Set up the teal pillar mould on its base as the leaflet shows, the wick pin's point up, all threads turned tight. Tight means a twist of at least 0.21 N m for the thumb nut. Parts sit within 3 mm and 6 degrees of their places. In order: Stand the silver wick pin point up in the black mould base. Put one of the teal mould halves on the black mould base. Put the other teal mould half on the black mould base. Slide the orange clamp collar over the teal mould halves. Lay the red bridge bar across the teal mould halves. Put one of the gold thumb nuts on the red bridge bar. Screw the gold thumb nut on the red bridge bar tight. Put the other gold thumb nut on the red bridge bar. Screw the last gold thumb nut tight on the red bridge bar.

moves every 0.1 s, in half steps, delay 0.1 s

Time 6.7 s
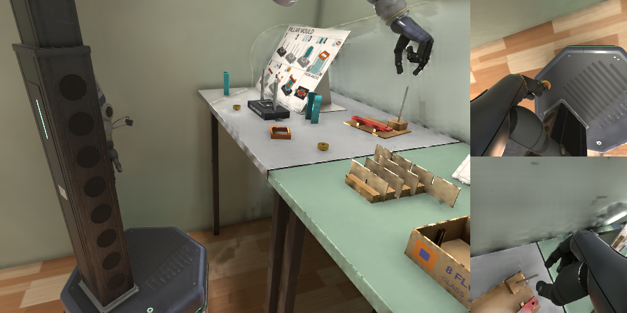C526 R624534463500600500586500449013t515527624i515566625m506544575r490540566l479539559e533482436 L395636486543569441554428455096t515512623i521394624m504394625r487393622l472396602e375510475

R498506495502444496500
R496506489504428497500
R498506490505422498500
R502510492505424498500
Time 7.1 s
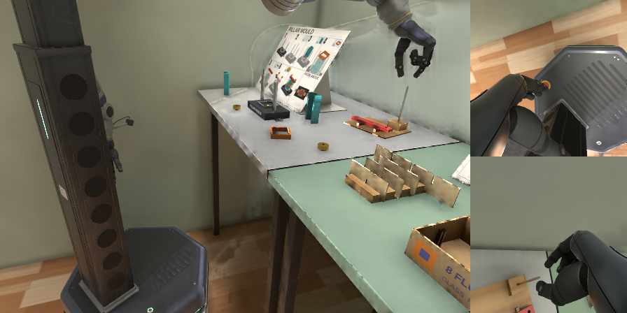C526 R625536463501600502598499481013t515527624i515566625m506544575r490540566l479539559e529488428 L395636486543569441554428455096t515512623i521394624m504394625r487393622l472396602e375510475

R503512495505430498500
R502520496504454497500
R500528500501480498500
R496534503
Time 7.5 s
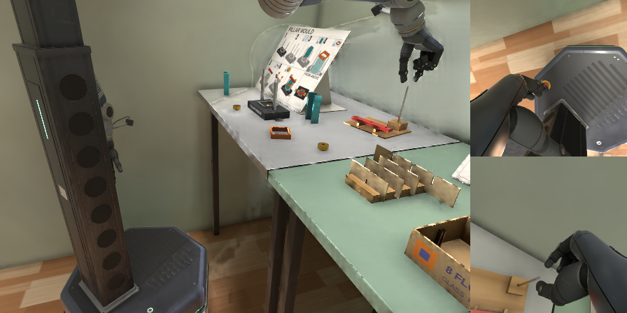C526 R626540461501600505596498529013t515527624i515566625m506544575r490540566l479539559e528488422 L395636486543569441554428455096t515512623i521394624m504394625r487393622l472396602e375510475

R496532503
R496520500
hold
hold
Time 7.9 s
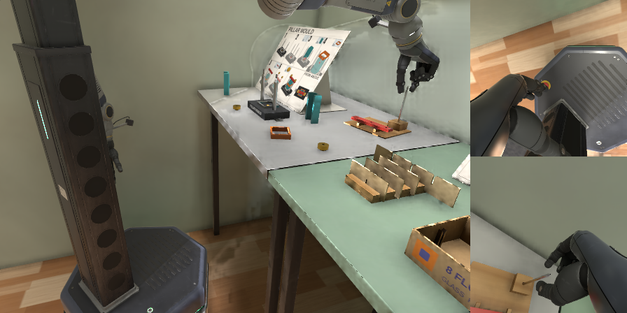C526 R626547462501600505595498532013t515527624i515566625m506544575r490540566l479539559e528489424 L395636486543569441554428455096t515512623i521394624m504394625r487393622l472396602e375510475

hold
R496494500
R496492500t500505500i500497500e502496492
Rt500506500i500496500
Ri500496500
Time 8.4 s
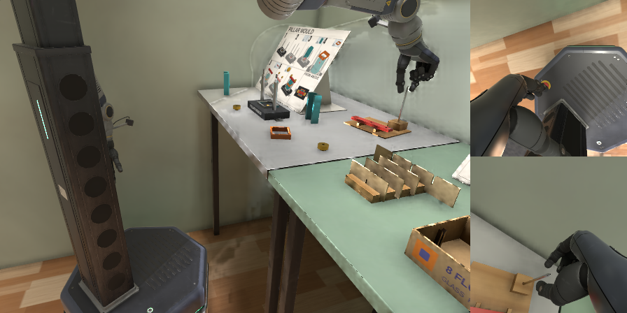C526 R625546462501600505595498532012t515528625i515566625m506544575r490540566l479539559e528489424 L395636486543569441554428455096t515512623i521394624m504394625r487393622l472396602e375510475

Rt500505500i500496500
Rt500505500i500496500
Rt500505500i501496500
Rt500505500i501495500
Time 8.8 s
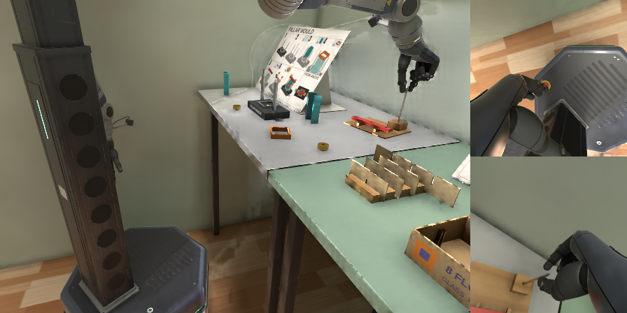C526 R625546462501600505595498532002t515535625i515561625m506544575r490540566l479539559e528488423 L395636486543569441554428455096t515512623i521394624m504394625r487393622l472396602e375510475

Rt500505500i501495500
Rt500505500i500495500
Ri500495500
Rt500504499i500497499m500500499r500500499l500500499
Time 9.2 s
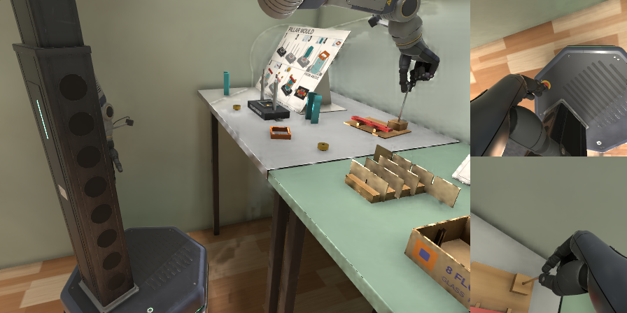C526 R625546462501600505595498532000t515540625i516555626m506544575r490540566l479539559e528488423 L395636486543569441554428455096t515512623i521394624m504394625r487393622l472396602e375510475

Rm500500497r500500498l500500498
Rt500505499i500498499
Rt500504499i500497499m500500497r500501498l500500498
hold
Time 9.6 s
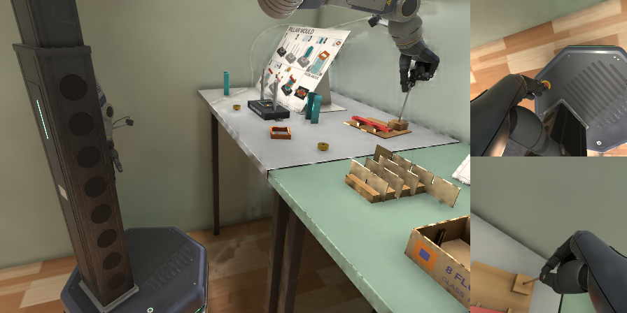C526 R625546462501600505595498532000t515543624i516554625m506544572r490540564l479539558e528488423 L395636486543569441554428455096t515512623i521394624m504394625r487393622l472396602e375510475

hold
Rt500501499i500499499
R498496499t500494500i499504500m500500502r500500501l500500501
Rt500487500i499510500m500500503r500500502l500500502
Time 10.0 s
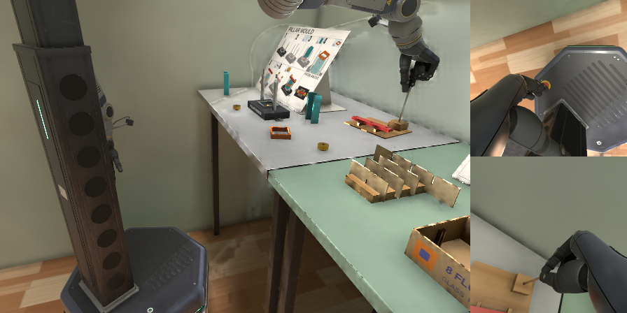C526 R625546462501600505595498532000t515543625i516554625m506544571r490541563l479539557e528488423 L395636486543569441554428455096t515512623i521394624m504394625r487393622l472396602e375510475

Rt500485500i499513500
Rm500500502r500500502l500500502
Rr500499501
hold
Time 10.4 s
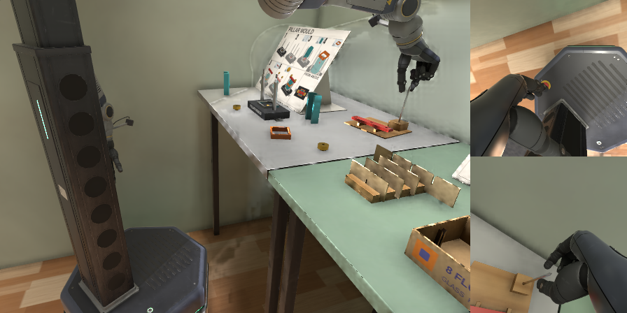C526 R626546462501600505595498531010t515529624i516565625m506544574r490541565l478539559e528488423 L395636486543569441554428455096t515512623i521394624m504394625r487393622l472396602e375510475

hold
R496490500
R496474498
R497462496500502500500
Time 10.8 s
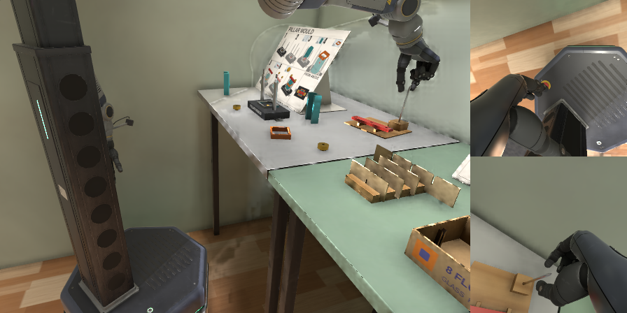C526 R626545462501600505595498531012t515528624i515566625m506544574r490540566l478539560e528488423 L395636486543569441554428455096t515512623i521394624m504394625r487393622l472396602e375510475

R496456498500508500500
R496464500500528500500
R497480501497556501500
R496490503495572502500
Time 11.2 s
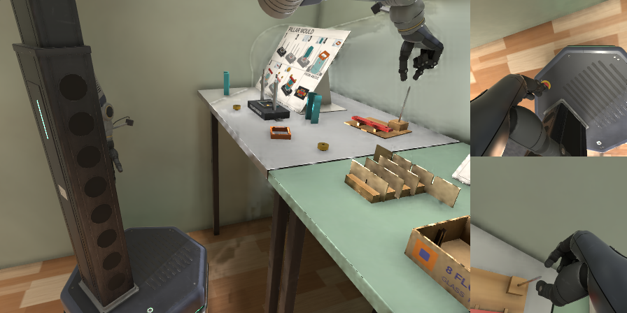C526 R625537461501600505598498522013t515528624i516566625m506544574r490540566l478539560e527488421 L395636486543569441554428455096t515512623i521394624m504394625r487393622l472396602e375510475

R498492504495578502500
R498492504496576503500
R498492504496566503500
R497494501496544503500
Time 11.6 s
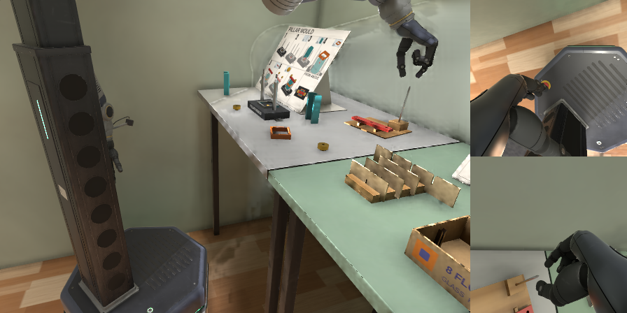C526 R625536462501600502594500466013t515528624i516566625m506544574r490540566l478539560e531486431 L395636486543569441554428455096t515512623i521394624m504394625r487393622l472396602e375510475

R496496500497520501500
hold
hold
hold
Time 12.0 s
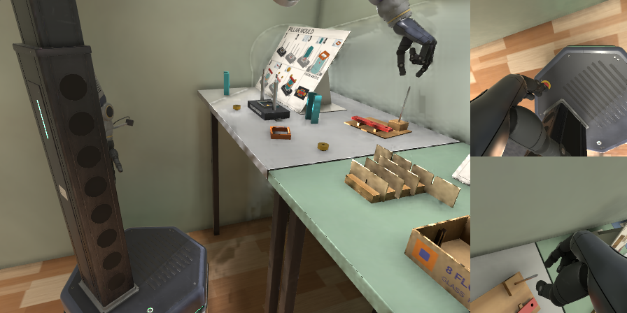C526 R625535462500600500585500447013t515528624i516566625m506544574r490540566l478539560e533482437 L395636486543569441554428455096t515512623i521394624m504394625r487393622l472396602e375510475

R500502500503472499500e494512471
R501504498503444499500
R498506495504428500500
R500506496507420499500
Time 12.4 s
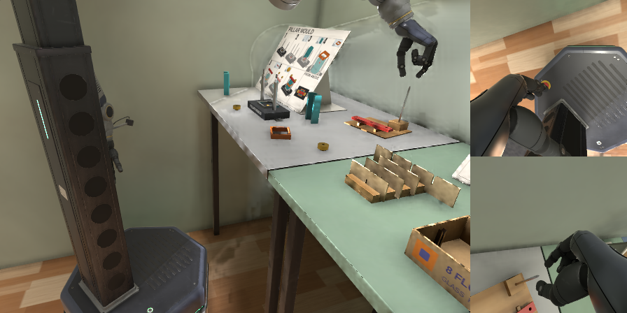C526 R626536462500600501594500466013t515528624i516566625m506544574r490540566l478539560e531485431 L395636486543569441554428455096t515512623i521394624m504394625r487393622l472396602e375510475

R502506496505422498500
R501506498504430500500
R500518500504454500500
R500530500503478499500
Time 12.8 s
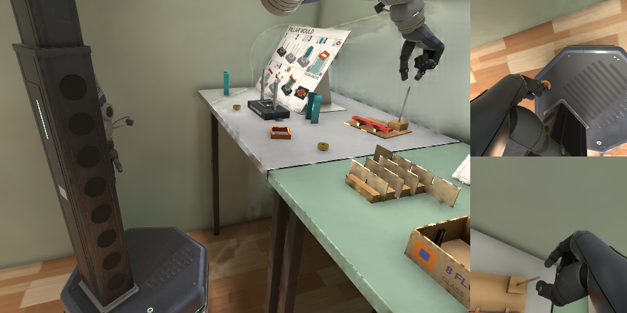C526 R626538461498600504597501523013t515528624i516566625m506544574r490540566l478539560e529487424 L395636486543569441554428455096t515512623i521394624m504394625r487393622l472396602e375510475

R497534501
R495530502
R496520500
hold
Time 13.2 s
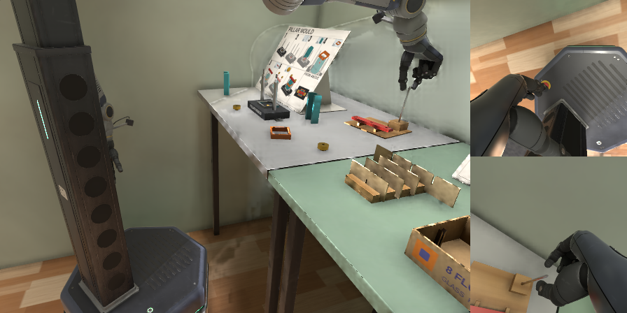C526 R626545461498600505595501532013t515528624i516566625m506544574r490540566l478539560e529487426 L395636486543569441554428455096t515512623i521394624m504394625r487393622l472396602e375510475

hold
hold
hold
R495494497
R491492496t500504500i500498500
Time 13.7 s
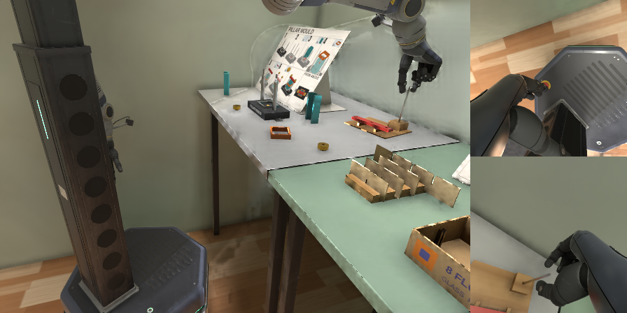C526 R626546461498600505595500532013t515528624i516566625m506544574r490540566l478539560e529487426 L395636486543569441554428455096t515512623i521394624m504394625r487393622l472396602e375510475

Rt500505500i500497500
hold
Rt500504500i500497500
Rt500503500i500497500
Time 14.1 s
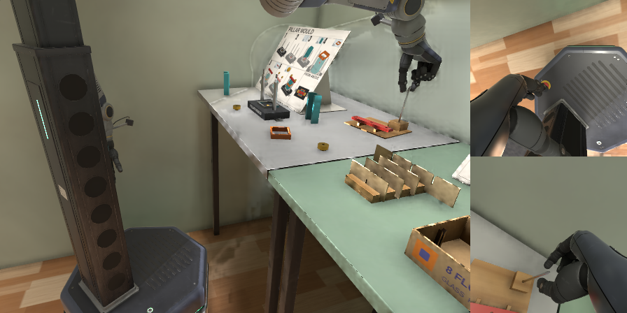C526 R626546461498600505595500532007t515532624i516564625m506544574r490540566l478539560e529488425 L395636486543569441554428455096t515512623i521394624m504394625r487393622l472396602e375510475

Rt500503500i500497500
Rt500504500i500497500
Ri500497500
Rt499504500i500496500
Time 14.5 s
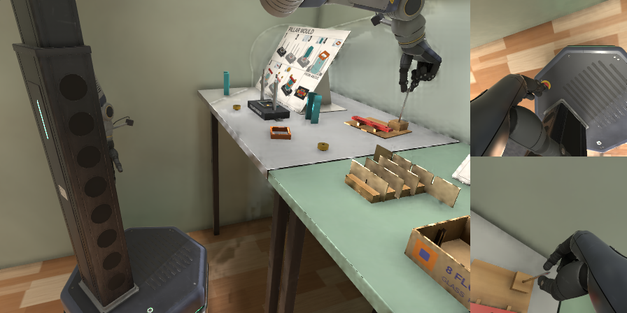C526 R626546461498600505595500532001t515536624i516560625m506544574r490540566l478539560e529487425 L395636486543569441554428455096t515512623i521394624m504394625r487393622l472396602e375510475

Rt499504500
Rt500504500i501496500
Rt500504500i500496500
Rt500502500i500497500
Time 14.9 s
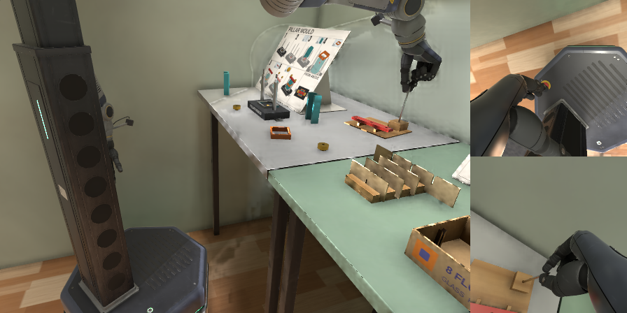C526 R626546461498600505595500532000t515540624i516557625m506544574r490540566l478539560e529487425 L395636486543569441554428455096t515512623i521394624m504394625r487393622l472396602e375510475

Rt500503499i500498499m500500499r500500499l501500499
Rm500500498r500501498l501500498
Rt501505499i501497499m500500497
Rr500501498l500500498
Rm500500498
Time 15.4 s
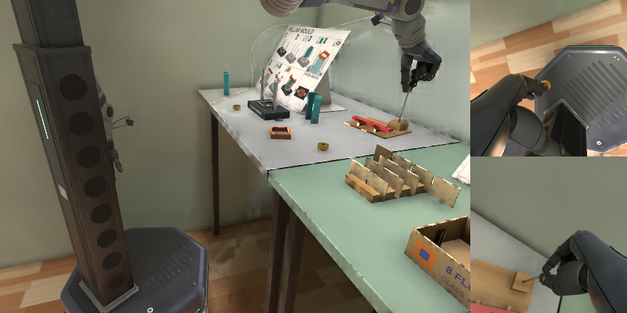C526 R626546461498600505595500532000t515541624i516556625m506544572r490541564l479539558e529487425 L395636486543569441554428455096t515512623i521394624m504394625r487393622l472396602e375510475

hold
Ri500499500r500500499
Rt499497500i499502500m500500501r500499500
Rt500489500i499508500m500500502r500500502l500500502
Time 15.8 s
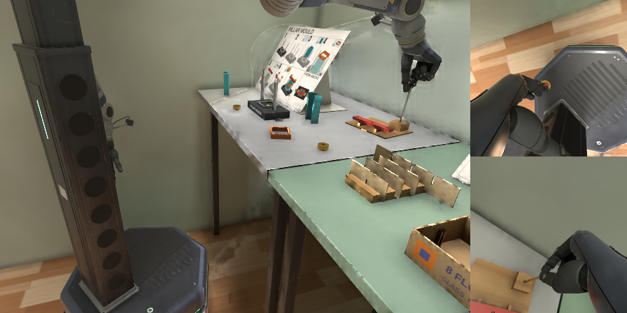C526 R626546461498600505595500532000t515544624i517554625m507544571r490541563l479539557e529487425 L395636486543569441554428455096t515512623i521394624m504394625r487393622l472396602e375510475

Rt500484500i499511500m500500503
Ri499510500r500500502
Rm500500502l500500501
Rr500499501
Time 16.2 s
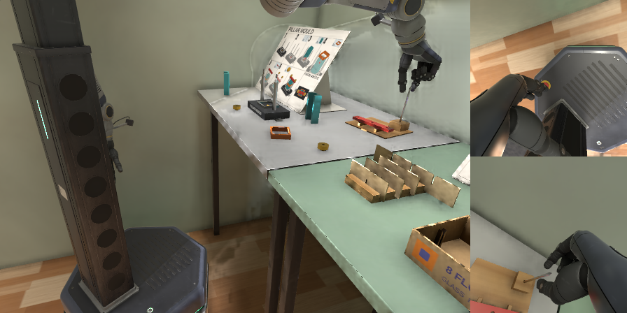C526 R626546461498600505595500532010t515529624i516565625m507544574r490541565l478539559e529487425 L395636486543569441554428455096t515512623i521394624m504394625r487393622l472396602e375510475

hold
R498494499
R498482499
R496468498e502494486
R496458498500506500500
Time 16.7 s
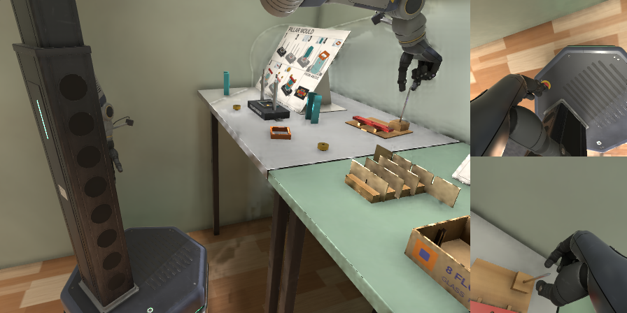C526 R626544461498600505595500532012t515528624i515566625m507544575r490540566l478539559e529487425 L395636486543569441554428455096t515512623i521394624m504394625r487393622l472396602e375510475

R497458496500516500500
R497470501498540499500
R496486505496564500500
R494492508496574500500
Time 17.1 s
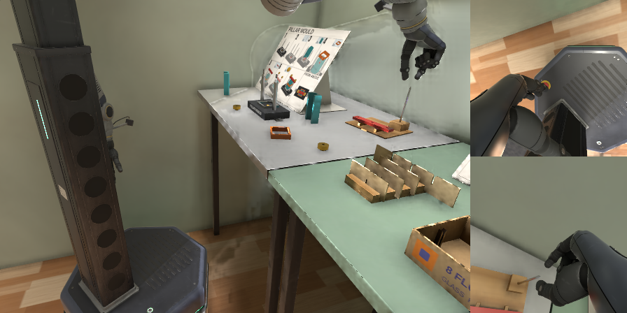C526 R626537460499600504599500517012t515528624i515566625m507544575r490540566l478539559e529487422 L395636486543569441554428455096t515512623i521394624m504394625r487393622l472396602e375510475

R494492508494578499500
R496492505494572499500
R496492503496558500500
R495496502497534501500
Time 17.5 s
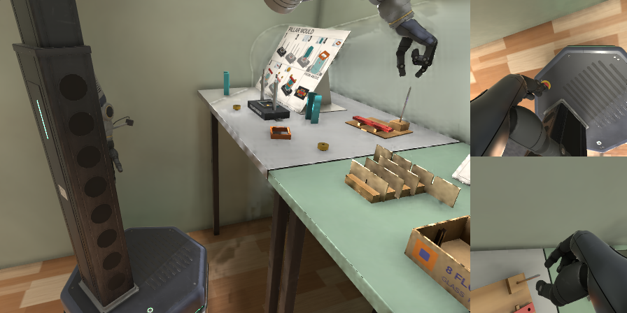C526 R625535462500600501592500462012t515528624i515566625m507544575r490540566l478539559e531485432 L395636486543569441554428455096t515512623i521394624m504394625r487393622l472396602e375510475

hold
hold
R498496499500500500500
hold
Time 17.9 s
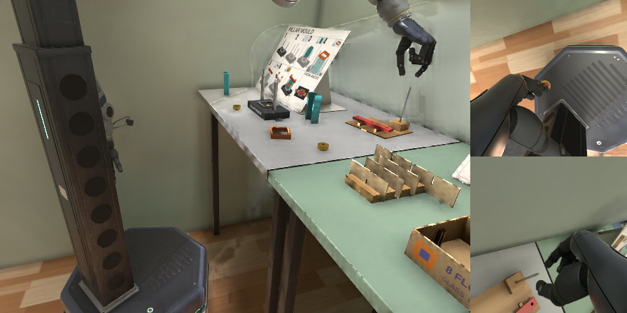C526 R625535462500600500585500448012t515528624i515566625m507544575r490540566l478539559e533482436 L395636486543569441554428455096t515512623i521394624m504394625r487393622l472396602e375510475

R497498501500498500500
R498500499501476498500
R500504496504450497500e482526448
R500506491505432498500
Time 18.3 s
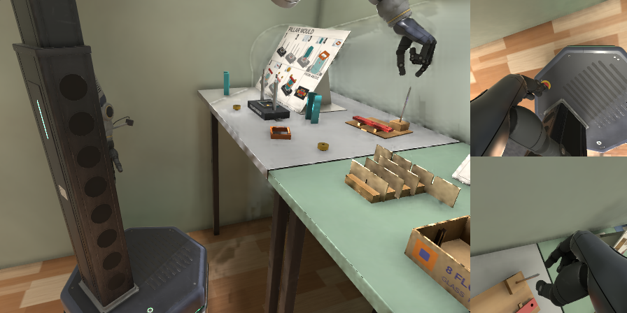C526 R625535462500600500589500455012t515528624i515566625m507544575r490540566l478539559e532484434 L395636486543569441554428456096t515512623i521394624m504394625r487393622l472396602e375510475

R501506489505422498500
R500508491507422499500
R501508494507428499500
R502516496505450498500
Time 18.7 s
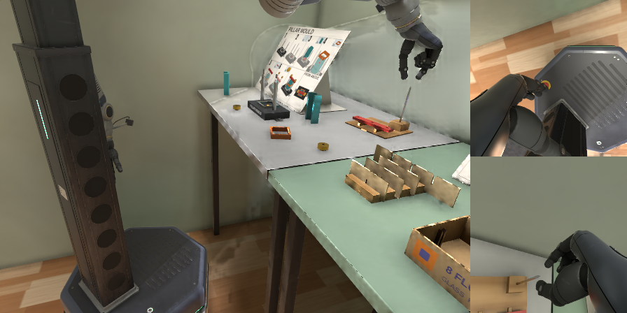C526 R626537460500600504600500508012t515528624i515566625m507544575r490540566l478539559e528488423 L395636486543569441554428455096t515512623i521394624m504394625r487393622l472396602e375510475

R500528500504476497500
R498534504503492499500
R496534503
R496520500
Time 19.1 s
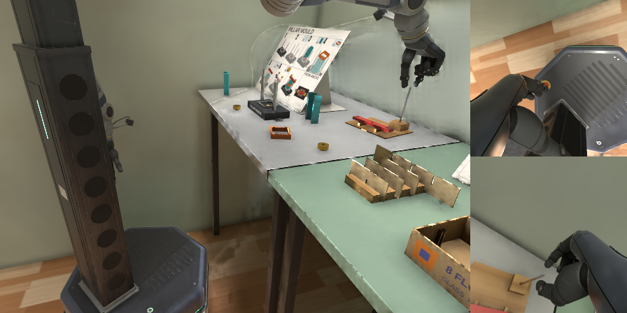C526 R627543460499600507595499532012t515528624i515566625m507544575r490540566l478539559e529487423 L395636486543569441554428455096t515512623i521394624m504394625r487393622l472396602e375510475

R496506498
hold
hold
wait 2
R497496505
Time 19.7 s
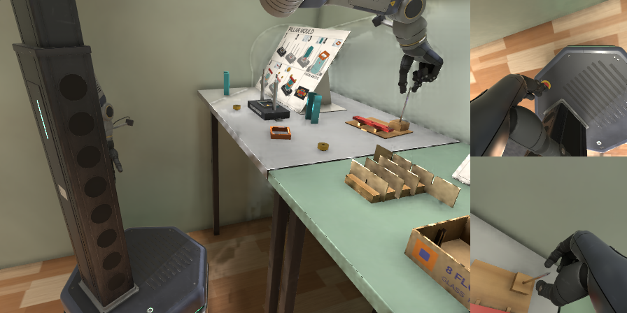C526 R626546460499600507595499531012t515528624i515566625m507544575r490540566l478539559e529488424 L395636486543569441554428455096t515512623i521394624m504394625r487393622l472396602e375510475

R497494507t500504500i500497500
Rt500505500
Ri500497500
Rt499504500i500496500
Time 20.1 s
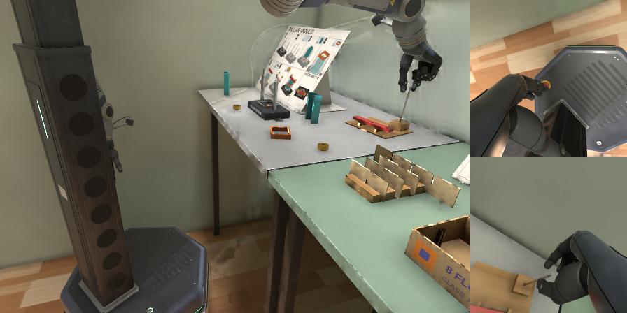C526 R626546461499600507595498531007t516531624i515564625m507544575r490540566l478539559e529487424 L395636486543569441554428455096t515512623i521394624m504394625r487393622l472396602e375510475

Rt499503500
Rt499503500i500496500
Rt500504500i500496500
Rt500504500i500496500
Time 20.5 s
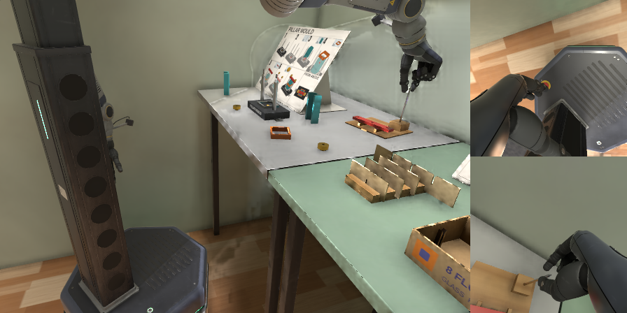C526 R626546461499600507595499531002t515535624i516560625m507544575r490540566l478539559e529488424 L395636486543569441554428455096t515512623i521394624m504394625r487393622l472396602e375510475

Rt500504500i500496500
Rt500504500i500496500
Rt500504500i500496500
Rt500504500i500495500
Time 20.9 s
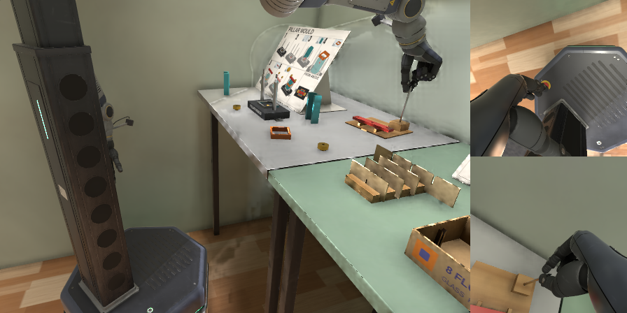C526 R626546461499600507595499531000t515540624i516555625m507544575r490540566l478539559e529488424 L395636486543569441554428455096t515512623i521394624m504394625r487393622l472396602e375510475

Rt500502499i500497499m500500499
Rt501503499i501496499m500500498r500501498l501500499
Rt500504499i501496498m500500497l501500498
Rt500503500i500499500
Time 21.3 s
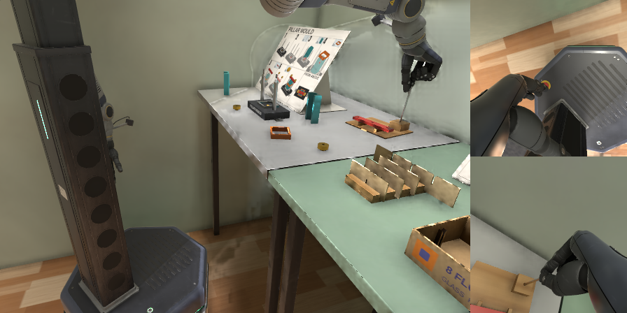C526 R626546461499600507595499531000t515541624i517550625m507544573r490540565l479539559e529488425 L395636486543569441554428455096t515512623i521394624m504394625r487393622l472396602e375510475

Rt500503500m500499500l500501500
Ri500501500m500500501r500500501l500500501
R497496501t501499500i500503501
Rt501492500i499509501m500500501r500499502l500499501
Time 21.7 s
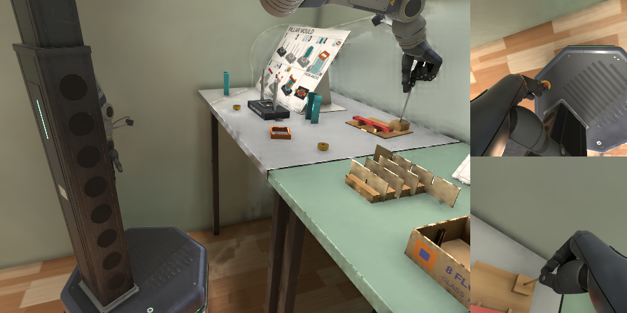C526 R626546461499600507595499531000t514540625i517552626m507543573r490541564l479539558e529488424 L395636486543569441554428455096t515512623i521394624m504394625r487393622l472396602e375510475

Rt501488499i498516501m500500502l500500501
Rt500489499i498515500
Ri499508498
hold
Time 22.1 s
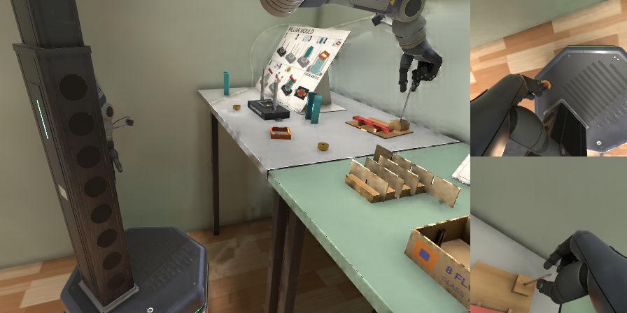C526 R626546461499600507595499531011t515529624i515566627m507544574r490540566l479539559e529487425 L395636486543569441554428455096t515512623i521394624m504394625r487393622l472396602e375510475

hold
R496496498
R496482498
R497468496
R497458496500506500500
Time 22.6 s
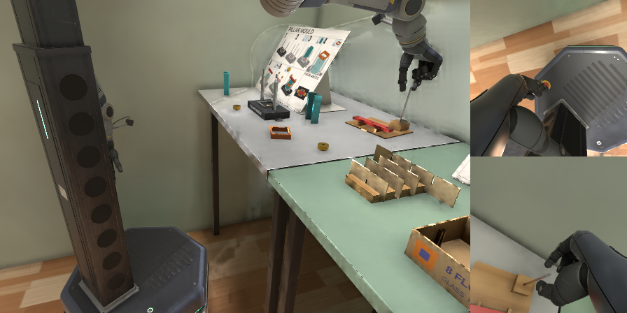C526 R626544461499600507595499531012t515528624i515566625m507544575r490540566l479539559e529488424 L395636486543569441554428455096t515512623i521394624m504394625r487393622l472396602e375510475

R496458498500518500500
R495472502496542500500
R494486504493564501500
R492490507493576501500
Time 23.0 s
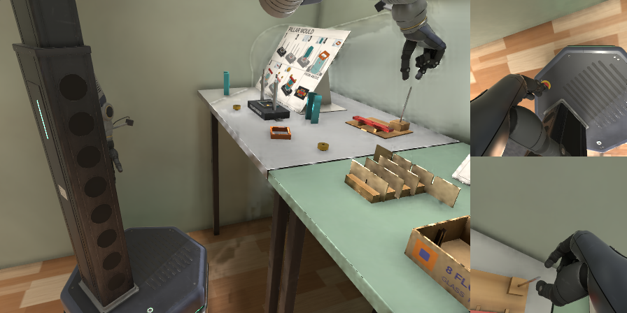C526 R626537461500600506599499515012t515528624i515566625m507544575r490540566l479539559e528488423 L395636486543569441554428455096t515512623i521394624m504394625r487393622l472396602e375510475

R493490506493578501500
R496492505495570502500
R496494503495556502500
R495494502497532501500
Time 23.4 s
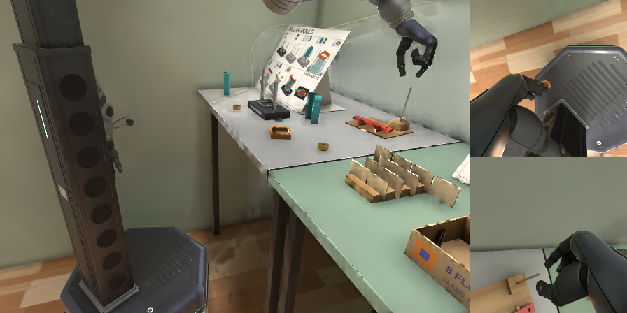C526 R625535462501600502592500461012t515528624i515566625m507544575r490540566l479539559e531485433 L395636486543569441554428455096t515512623i521394624m504394625r487393622l472396602e375510475

hold
R496498498500502500500
hold
hold
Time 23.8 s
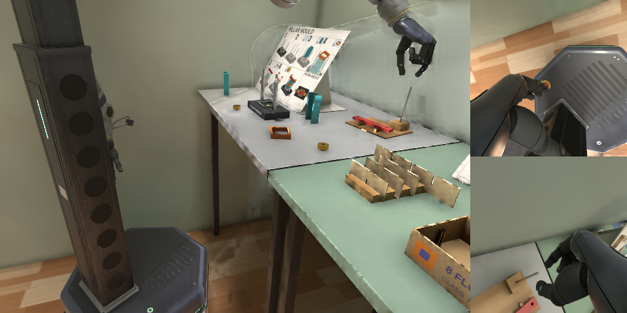C526 R625535462500600500585500448012t515528624i515566625m507544575r490540566l479539559e532483437 L395636486543569441554428455096t515512623i521394624m504394625r487393622l472396602e375510475

hold
hold
R499500497500472500500
R502504496503444499500
R502508492505428498500
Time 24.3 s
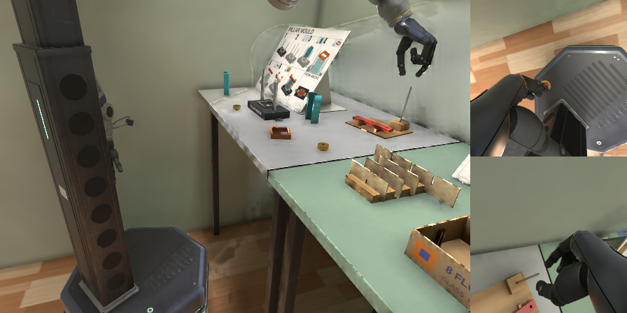C526 R625536462500600500592500461012t515528624i515566625m507544575r490540566l479539559e532484435 L395636486543569441554428455096t515512623i521394624m504394625r487393622l472396602e375510475

R503506493507422499500
R504506495506422501500
R504510495504430500500
R504518497503454499500
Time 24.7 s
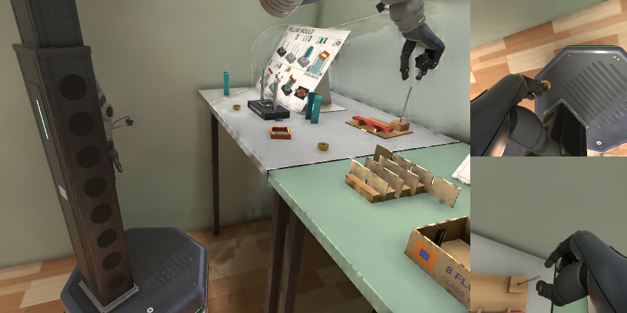C526 R627538461498600504599501517012t515528624i515566625m507544575r490540566l479539559e529488426 L395636486543569441554428455096t515512623i521394624m504394625r487393622l472396602e375510475

R498530499503480499500
R496534503503492499500
R495532502
R496518500
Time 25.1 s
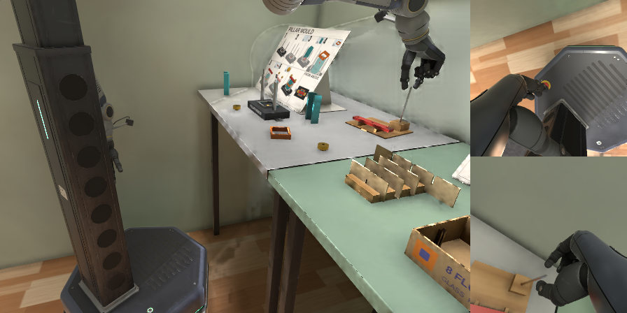C526 R627544461498600505595500532012t515528624i515566625m507544575r490540566l479539559e530487426 L395636486543569441554428455096t515512623i521394624m504394625r487393622l472396602e375510475

hold
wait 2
R496496503
R496496505t500504500i500496500
Rt500505500i500495500
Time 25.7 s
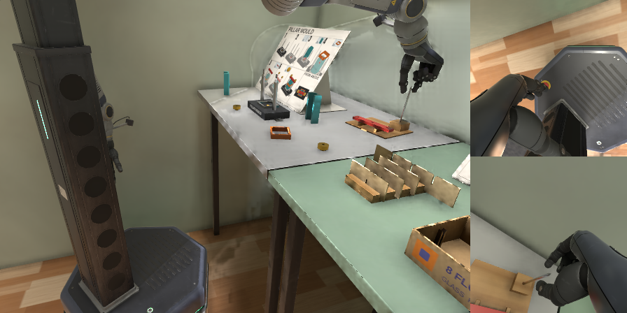C526 R627546461498600506595500532012t515528624i515566625m507544575r490540566l479539559e529487427 L395636486543569441554428455096t515512623i521394624m504394625r487393622l472396602e375510475

Rt500505500
Rt500504500i501495500
Rt500504500i501495500
Rt500504500i501495500
